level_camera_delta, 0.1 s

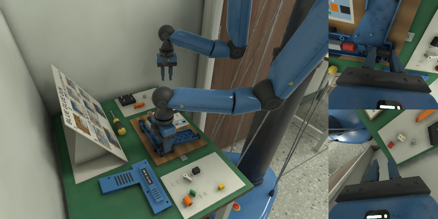R 7 541 946, 0 100 0, -99 0 -10, 27. L -7 613 551, 0 100 0, 47 0 -88, 39. Base. Camera 1432, -1 62 78, 100 1 0

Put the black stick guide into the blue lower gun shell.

L500500500500500500509 B500500500
